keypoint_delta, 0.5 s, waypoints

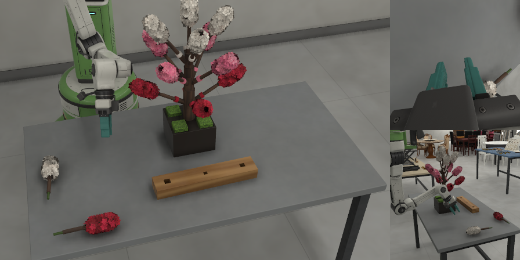R -303 1202 1444, 3 87 -50, -5 -50 -87, 32. Base. Camera 2005, 1 63 77, 100 -1 0

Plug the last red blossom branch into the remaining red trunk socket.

R435512332442507582470543572 B500500500
